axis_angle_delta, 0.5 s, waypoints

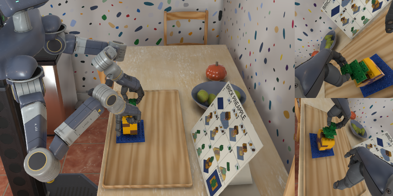R 424 -177 905, 0 0 -100, 64 77 0, 58, tips 15 -3 125, 15 97 125, 6 44 74, -10 40 66, -22 39 60. L 437 24 899, 0 13 -99, -100 -4 0, 25, tips 15 -27 124, 23 -68 126, 6 -68 125, -10 -40 61, -21 -39 55. Base. Camera 512 -1270 1734, 0 84 -54, 100 -1 -2

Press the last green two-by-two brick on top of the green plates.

right position: 0.0 0.0 0.0; gripper: 5.8; thumb: 0.0 0.0 0.0; index: 0.0 0.0 -0.1; middle: 0.0 0.0 0.0; ring: 0.0 0.0 0.0; little: 0.0 0.0 0.0
left position: 0.0 0.3 0.4; rotation: -1.00 0.01 0.05 7.3; gripper: 1.1; thumb: 0.5 -3.7 -1.7; index: -0.2 2.2 -0.8; middle: -0.1 1.8 -0.8; ring: 0.0 0.0 -0.3; little: 0.0 -0.1 -0.3
base: 0.0 0.0 0.0
